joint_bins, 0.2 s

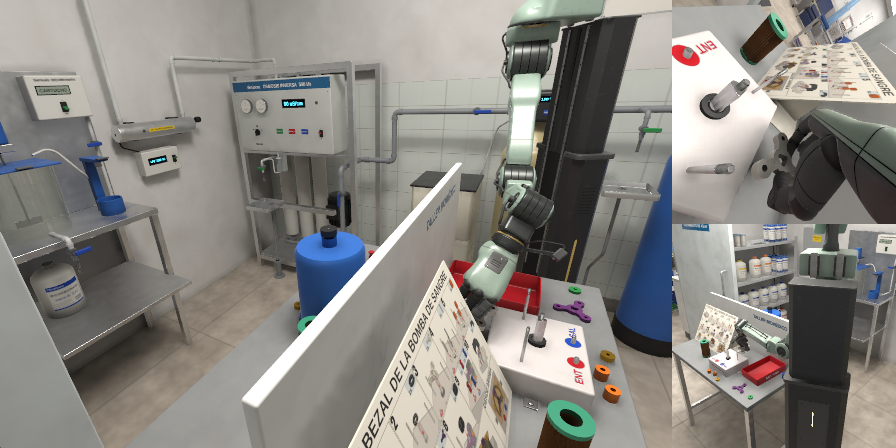R joints -69 28 74 -26 -75 9, 399 571 82, 24 -28 -93, 60 80 -8, 15, tips 23 32 129, 24 78 131, 8 54 75, -14 52 67. Torso joints 705. Base. Camera 670 1204 576, 4 -92 -38, -100 -3 -5

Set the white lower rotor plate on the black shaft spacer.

124 127 144 149 125 113 1 128 128 128 128 128 128 128 128 128 128 128 128 128 128 128 128
